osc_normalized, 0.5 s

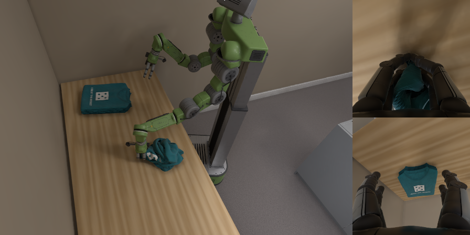R 518 -141 1071, 31 0 -95, 0 100 0, 126, tips 18 -74 147, 18 74 147, -18 74 147, -18 -74 147. L 517 414 821, 0 0 -100, 0 -100 0, 0, tips 18 3 146, 18 -6 148, -18 -8 147, -18 10 147. Base. Camera 412 1231 2100, -7 -67 -74, -100 1 8

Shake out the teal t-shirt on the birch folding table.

[0.000, 0.000, 0.000, 0.000, 0.000, 0.000, -1.00, 0.000, 0.000, 0.000, 0.000, 0.000, 0.000, 0.000, 0.000, 0.000, 0.000, 0.000, 0.000, 0.003, -0.015, 0.310, -0.003, -0.067, 0.001, 1.00, 0.000, 0.000, 0.000, 0.000, 0.000, 0.000, 0.000, 0.000, 0.000, 0.000, 0.000, 0.000, 0.000, 0.000, 0.000]
